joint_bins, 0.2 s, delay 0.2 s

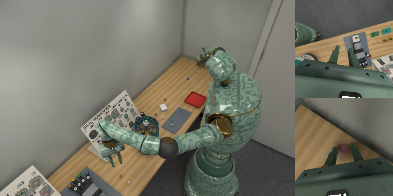R joints 55 84 -104 39 -58 29 2, 254 -870 30, 20 -46 -87, -90 -44 3, 42. L joints 123 49 -115 59 146 -139 11, 519 502 320, -22 26 -94, 74 67 1, 28. Torso joints 325. Base. Camera 169 930 1251, 25 -67 -69, -95 -30 -6

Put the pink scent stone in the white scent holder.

128 128 128 128 127 128 128 4 128 128 128 128 128 128 128 66 128 128 128 128
